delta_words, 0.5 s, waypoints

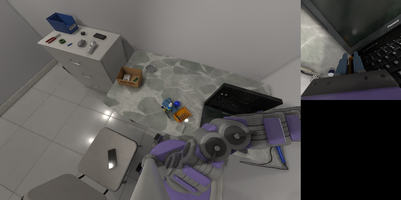R 746 738 205, 8 98 20, -69 -9 72, 19. Base. Camera 796, 0 89 45, 100 0 0

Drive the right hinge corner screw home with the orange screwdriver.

R right 6 down 2 near 3 tipnear 4 ccw 47 tipright 9 close 19 B500500500
